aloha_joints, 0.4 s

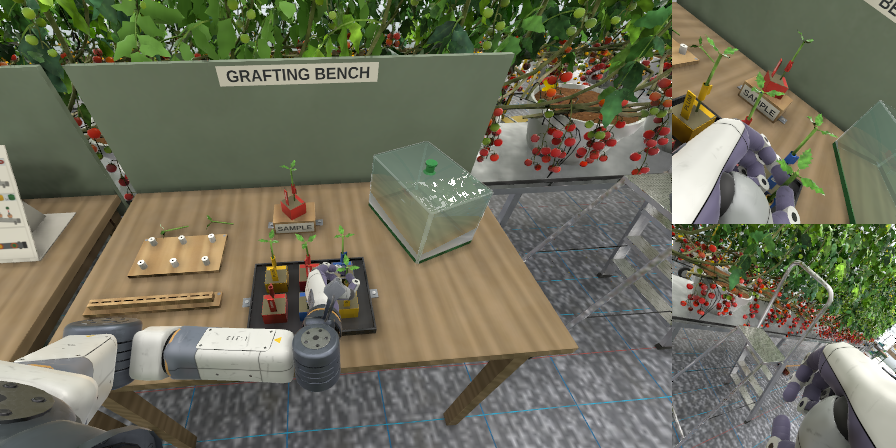R joints 66 72 -57 127 31 -88 75, 549 -376 341, 35 -19 -92, 81 -43 40, 5, tips 17 32 106, 18 62 108, 7 43 74, -10 40 66, -22 39 60. L joints 26 38 -72 122 -32 -89 165, 505 124 129, 82 -42 -40, -42 -90 8, 0, tips 17 -37 106, 19 -53 108, 6 -43 68, -10 -41 61, -21 -40 55. Torso joints 770. Base. Head 19 45. Camera 127 26 664, 67 23 -71, 32 -95 0
[0.455, 0.659, -1.256, 2.134, -0.565, -1.553, 2.884, 0.00, 0.017, -0.037, 0.106, 0.019, -0.053, 0.108, 0.006, -0.043, 0.068, -0.010, -0.041, 0.061, -0.021, -0.040, 0.055, 1.144, 1.262, -0.992, 2.219, 0.536, -1.538, 1.307, 0.06, 0.017, 0.032, 0.106, 0.018, 0.062, 0.108, 0.007, 0.043, 0.074, -0.010, 0.040, 0.066, -0.022, 0.039, 0.060, 0.770, 0.000, 0.000, 0.000, 0.326, 0.784]

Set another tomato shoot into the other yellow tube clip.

[0.455, 0.659, -1.256, 2.134, -0.565, -1.553, 2.884, 0.07, 0.017, -0.030, 0.107, 0.018, -0.062, 0.108, 0.006, -0.043, 0.070, -0.010, -0.041, 0.063, -0.021, -0.040, 0.057, 1.144, 1.262, -0.992, 2.219, 0.536, -1.538, 1.307, 0.06, 0.017, 0.032, 0.106, 0.018, 0.062, 0.108, 0.007, 0.043, 0.074, -0.010, 0.040, 0.066, -0.022, 0.039, 0.059, 0.770, 0.000, 0.000, 0.000, 0.325, 0.784]
